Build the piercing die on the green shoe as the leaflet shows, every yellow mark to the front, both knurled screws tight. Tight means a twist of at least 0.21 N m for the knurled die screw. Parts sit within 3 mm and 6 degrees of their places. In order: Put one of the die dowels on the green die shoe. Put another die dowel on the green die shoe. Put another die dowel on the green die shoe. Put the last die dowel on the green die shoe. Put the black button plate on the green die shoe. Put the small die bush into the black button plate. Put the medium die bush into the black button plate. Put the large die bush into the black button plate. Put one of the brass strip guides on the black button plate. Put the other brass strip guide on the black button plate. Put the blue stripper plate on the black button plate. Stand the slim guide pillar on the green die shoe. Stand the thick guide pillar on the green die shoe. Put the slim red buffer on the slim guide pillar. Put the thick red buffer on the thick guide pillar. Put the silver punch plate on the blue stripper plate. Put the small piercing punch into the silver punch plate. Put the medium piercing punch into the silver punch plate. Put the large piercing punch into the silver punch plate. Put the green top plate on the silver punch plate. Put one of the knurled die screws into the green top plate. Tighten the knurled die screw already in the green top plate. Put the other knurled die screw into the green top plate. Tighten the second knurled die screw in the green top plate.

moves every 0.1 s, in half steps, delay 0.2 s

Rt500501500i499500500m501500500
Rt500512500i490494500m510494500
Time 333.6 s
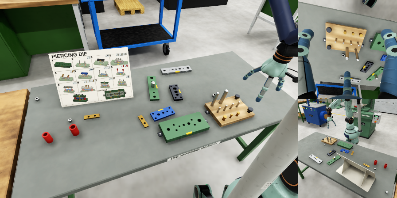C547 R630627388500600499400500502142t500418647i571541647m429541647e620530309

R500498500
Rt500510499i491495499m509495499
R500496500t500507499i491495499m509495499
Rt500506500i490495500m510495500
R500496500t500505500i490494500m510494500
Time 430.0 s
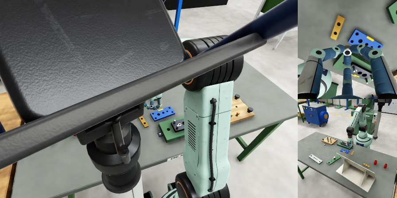C547 R508663390500600500591500541015t500485646i513508646m487508646e530550322

R529470491502504502500
R550482484505506503500
R571498478507508503500
R585512474507510505500
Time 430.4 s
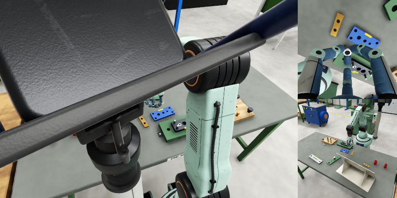C547 R511658389499600500592500540015t500485646i513508646m487508646e531548318

R595520472507510505500i489492494
R603520471509510505500
R598520470509510503500
R593522471507510503500
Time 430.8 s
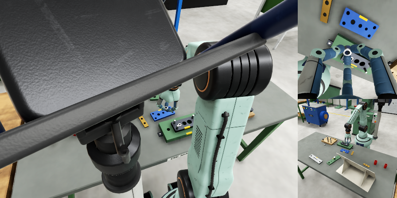C547 R529660384495600506594502534015t500485646i514508646m487508646e535546310

R575530478507508503500
R556542485504506501500
R531544491502504500500
R513540496
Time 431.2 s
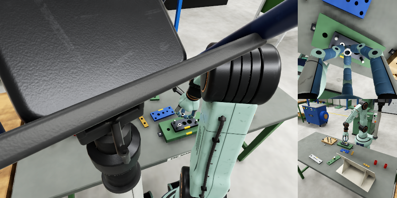C547 R548665378492599512596505527015t500485646i514508646m487508646e536545308

R504524497
R500508500
hold
hold
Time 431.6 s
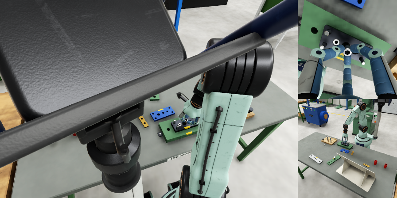C547 R552673377492599513597505525015t500485646i514507646m487508646e538546314

R498502500498500498500
R498504500493500497500
R496504501493500497500
R496504501493500495500
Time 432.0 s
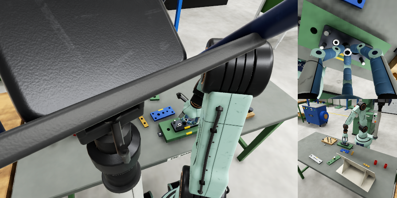C547 R552673377493599513597504525015t500485646i514507646m487508646e538546314

R496506501491500495500i488494494
R496506501491500497500
R498506500493500497500
R498508500493500497500
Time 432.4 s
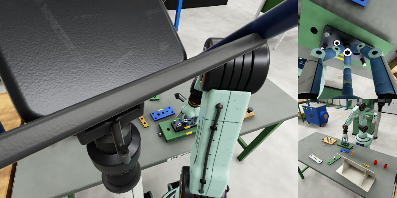C547 R552674377496600507597502525015t500485646i514508646m487508646e538547317

R498510500
R498512500
R500508500
hold
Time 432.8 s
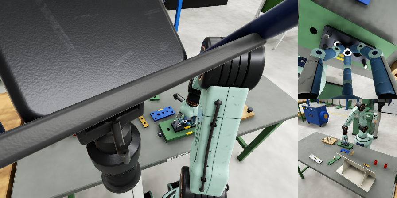C547 R551676377497600502597502525015t500485646i514508646m487508646e538548319

R500502500
hold
Rt500508496i491494495m510493494
Rt500503499i497498499m503498499
Rt500499500i501501500m499501500
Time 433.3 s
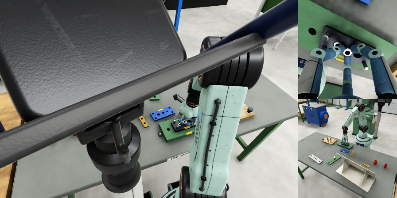C547 R551677377497600502597502525015t500485646i513508646m487508646e538549320

Rt500497500i503502500m497502500
Rt500495500i504503500m495503500
Rt500494500i505503500m494503500
Rm494503500
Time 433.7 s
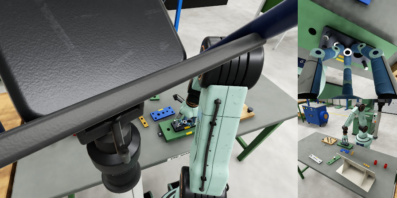C547 R551677377497600502597502525019t500483647i515509647m485509646e538549320

Ri502501500m494503501
hold
hold
R500498500
